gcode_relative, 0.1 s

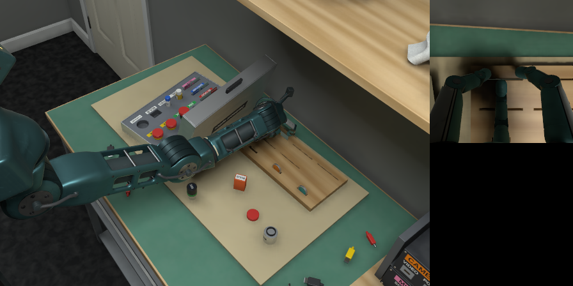R 789 82 900, 46 5 -88, -34 -91 -23, 27, tips 0 -29 155, 31 18 155, 0 0 146. Base. Camera 92 -593 1900, 38 55 -75, 83 -55 1

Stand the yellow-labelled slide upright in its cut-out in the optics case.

G91 G1 X0.0 Y0.0 Z0.0 A0.0 B0.0 C0.0 S18.0
M100 (thumb) 0.0 2.8 -0.9
M100 (index) -2.8 -2.0 -0.4
M100 (middle) -0.2 0.4 -0.9
